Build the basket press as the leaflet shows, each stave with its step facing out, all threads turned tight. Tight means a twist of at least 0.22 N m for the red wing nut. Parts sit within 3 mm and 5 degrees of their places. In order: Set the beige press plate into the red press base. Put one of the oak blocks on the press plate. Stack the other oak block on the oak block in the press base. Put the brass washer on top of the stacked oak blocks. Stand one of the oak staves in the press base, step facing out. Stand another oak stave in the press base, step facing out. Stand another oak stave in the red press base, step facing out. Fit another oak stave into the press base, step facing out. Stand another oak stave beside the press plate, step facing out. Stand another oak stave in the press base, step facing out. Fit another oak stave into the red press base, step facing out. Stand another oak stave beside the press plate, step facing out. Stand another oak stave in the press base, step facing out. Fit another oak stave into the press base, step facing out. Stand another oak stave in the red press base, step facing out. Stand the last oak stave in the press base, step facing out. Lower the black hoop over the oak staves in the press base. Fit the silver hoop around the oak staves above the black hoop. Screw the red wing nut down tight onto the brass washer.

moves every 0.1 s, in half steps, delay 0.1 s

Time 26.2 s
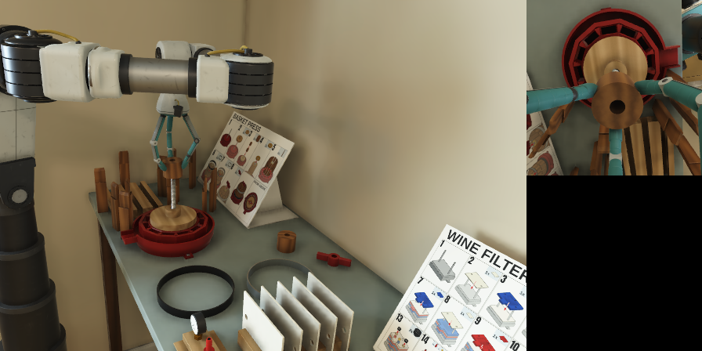C522 R443610540499600500401499516045t500474698i527516699m476516698e492536466

hold
R498528500t501534488i449472473m547475477
R498560500t501538486i444469469m551472473
R498592500i444469468m552472472
R498602500i444468468
R496596500m553473472
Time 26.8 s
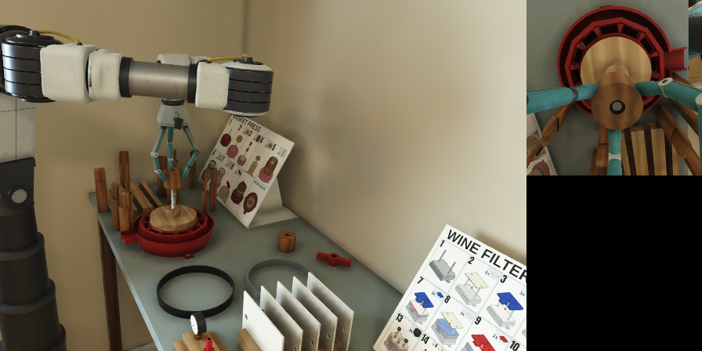C522 R443620540499600500401499516044t500474698i526516699m476515698e491540466

R496580498i445468469e496532498
R496556500
R496536500
R498518500
Rt501529490i456475479m541479482
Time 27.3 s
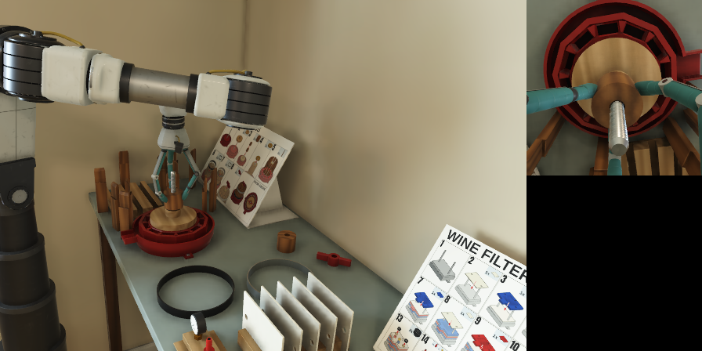C522 R443634540499600500401500516044t500474698i526516699m476515698e491547467

Rt500510498i484491496m515493496
R496498500t500499500i501500500m499500500
Rt500499500i501501500m499501500
Rt500499500i501501500m499501500
Rt500499500i501501500m499501500
Rt500494500i504502500m496502500
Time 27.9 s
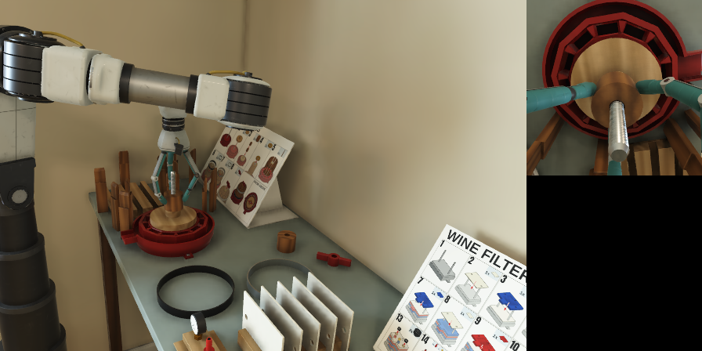C522 R443635540499600500401499516049t500471698i528517699m473516699e491547467

Rt500490501i506503500m493504501
Ri505502500m494503501
hold
R498492500
R498466500m499500500
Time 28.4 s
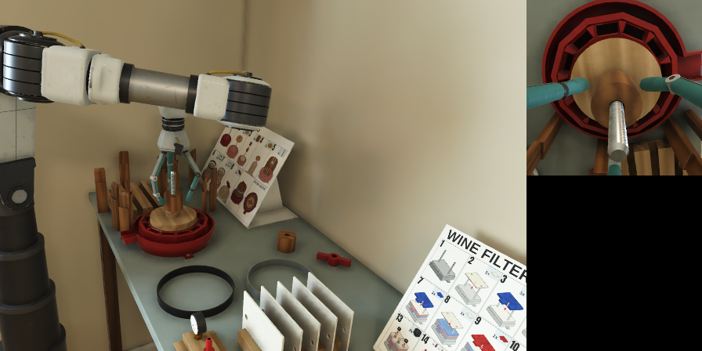C522 R443635540499600500401499516065t500461699i534520699m467520700e491547467

R498432500
R502396500
R514382499
R549412497
R585460492t500497500i503501500m497501500
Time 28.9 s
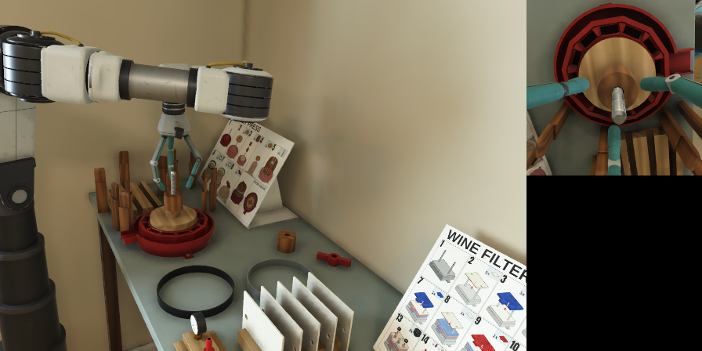C522 R444621540499600500401499516066t500461699i534520699m466520700e491542465

R614508489t500496500m497502500e501494428
R626536486
R630550486
R628556488
R628556488
